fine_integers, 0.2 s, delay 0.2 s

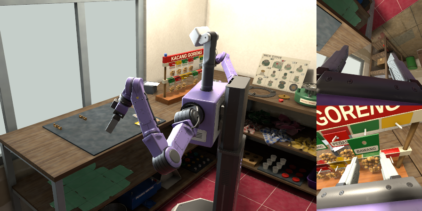R 307 -849 1018, 84 -33 -42, -36 -93 0, 49. L 356 444 1032, 47 17 -87, -34 94 0, 94. Base. Camera -320 1494 1621, 37 -85 -37, -92 -40 1
30733,-84868,101814,24533,-4565,15593,4866,35568,44387,103153,-4564,25835,1219,9400,0,0,0

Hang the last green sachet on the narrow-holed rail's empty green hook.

31993,-85602,101609,24422,-4638,15581,4601,35564,44442,103132,-4571,25839,1220,9400,4,3,0
